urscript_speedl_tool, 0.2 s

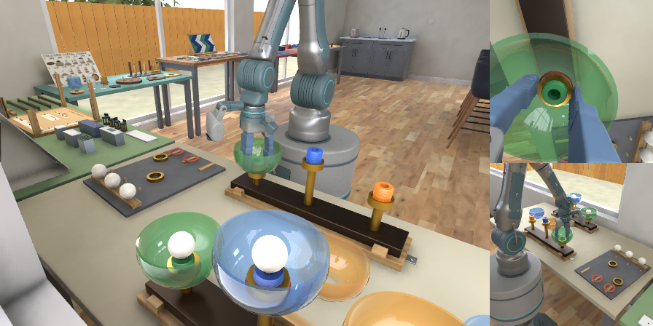R 15 371 744, -5 100 -3, -89 -6 -45, 54. Base. Camera 484, 0 44 90, 100 -1 0

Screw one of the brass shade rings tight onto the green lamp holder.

speedl(in_tool([-0.050, -0.011, -0.001, -0.02, -0.13, 2.01]), a=5)
rq_move(127)
set_base([0.000, 0.000, 0.00])
